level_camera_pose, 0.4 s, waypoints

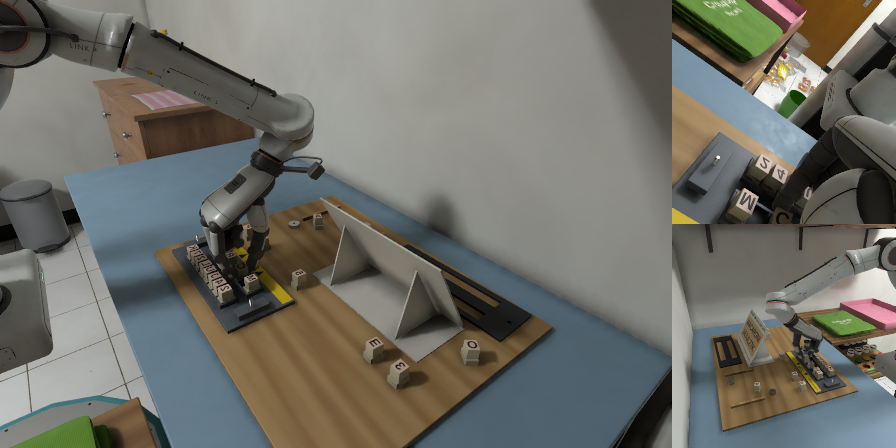R -182 458 638, 0 100 -1, -82 0 -57, 4, tips 20 48 176, 23 85 178, 9 62 94, -14 58 83, -30 58 75. Base. Camera 511, 0 49 87, 100 0 0
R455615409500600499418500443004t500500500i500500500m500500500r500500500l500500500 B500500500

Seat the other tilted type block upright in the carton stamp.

R454609410503600495418500443000t501512497i501489497m500501496r499502497l500501498
